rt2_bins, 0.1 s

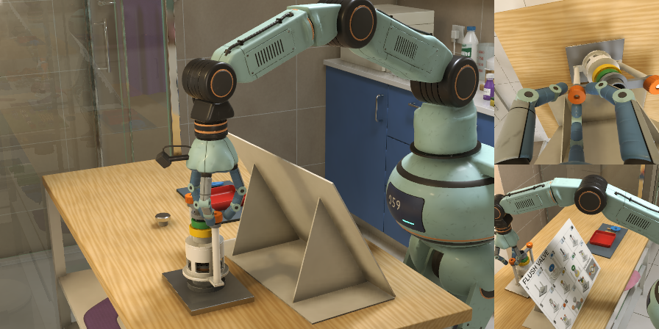R 642 184 186, 0 0 -100, -61 -79 0, 33, tips 0 -24 146, 21 12 146, -21 12 147. Base. Camera 1096 1405 695, -37 -88 -30, -92 40 -2

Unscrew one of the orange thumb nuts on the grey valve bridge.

0 128 128 128 128 128 127 196 128 128 128 128 128 128 128 128 128 128 128 128
